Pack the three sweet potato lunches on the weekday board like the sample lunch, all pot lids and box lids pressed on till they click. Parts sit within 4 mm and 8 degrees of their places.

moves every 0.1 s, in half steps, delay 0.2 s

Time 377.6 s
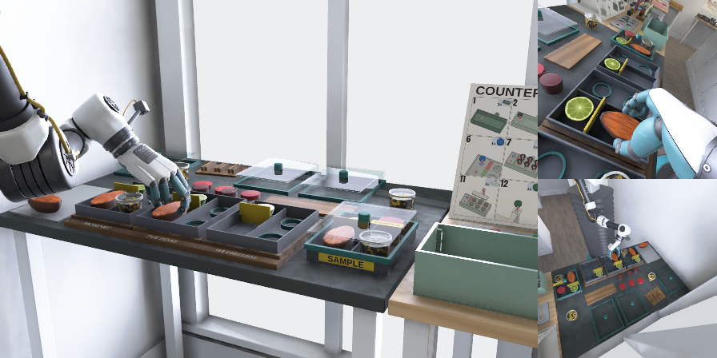C518 R446602531512597523588500452047t516517625i524579626m506579625r490541564l479540558e412559452

Rt500503500m500497500r499500499
R498496500i500498500
Ri500498500m500497500
R496496502
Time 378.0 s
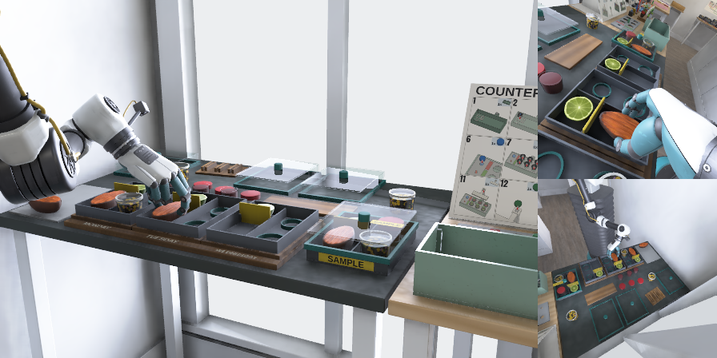C518 R446602531512597523588500453043t515519625i524577626m506578625r490541562l479540556e412559452

hold
Rr500500501
Ri500499500l501500501
hold
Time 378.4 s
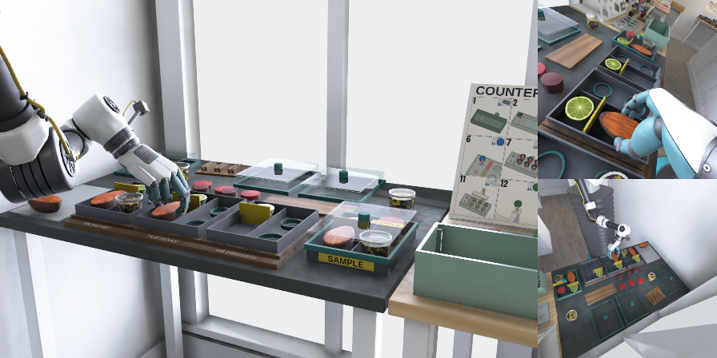C518 R446602531512597523588500453041t515520625i524575626m506576626r490540562l478540556e412559452

Rr500500501
Rl500500501
Rt500500499i500501500m500500499r500500501
R498494498t500496500i500504500m500503500r500500502l500500502
Rt500493500i500506500m500505500r500500502
hold
Rr500500501
Rt499496500
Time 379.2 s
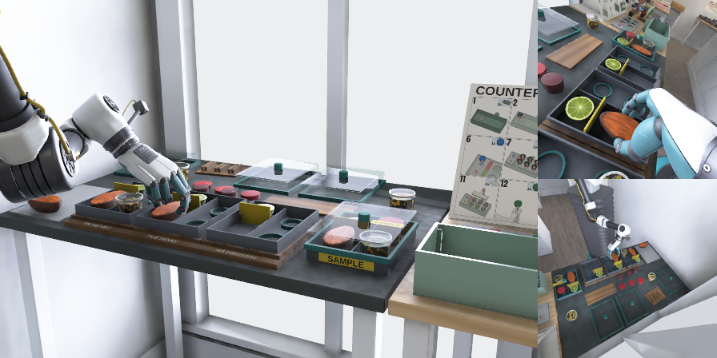C518 R446602531512597523588500453047t515517624i524578626m506578625r490540565l479539559e412559452

Rt499496500
Rt499495500
hold
R498496498t499494500
hold
Rt499493500
hold
R498496500
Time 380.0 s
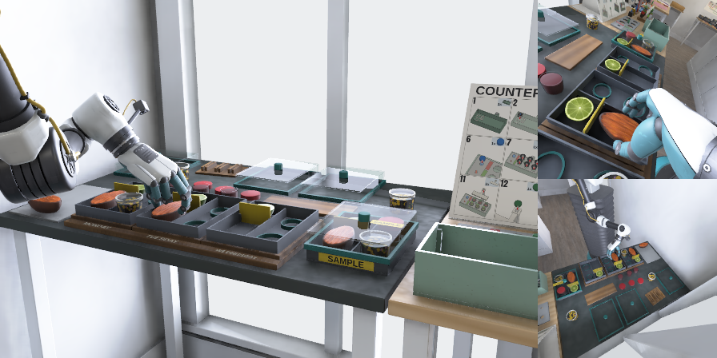C518 R446602531512597523588500453051t515515624i524581626m506581625r490540566l479540559e412559452

Rt499493500
R498494500t499489500i500504500m500504500
R496490498t499488500
R498482498500496500500t499488500
R504472496496488500500t501500500
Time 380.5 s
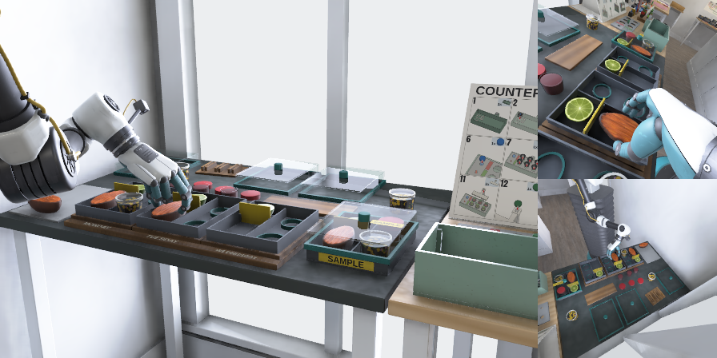C518 R446601531512597523588500453053t515513624i524582626m506582625r490540566l479540559e412559452

R517466489492478503500t501505500
R533466478488468505500t501506500
R546472469486464505500
R552478464486462505500
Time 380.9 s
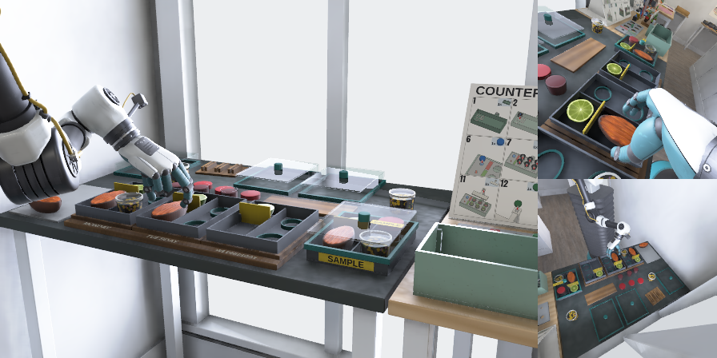C518 R447597531510597521591500459064t515506624i524584626m506584625r490540566l479540559e414559451

R552486464486462503500
R552490464486460501500
R552494466486460501500
R554494464486460501500
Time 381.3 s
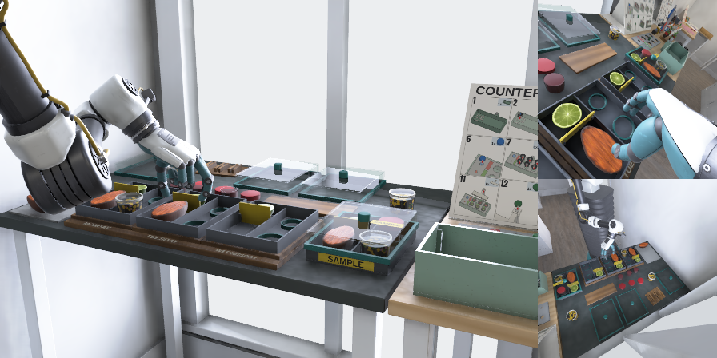C518 R456594524502599514598500483061t515509624i524584626m506584625r490540566l479540559e428559442

R552496466486464499500
R548496467488466499500
R532496476490474499500
R517496487
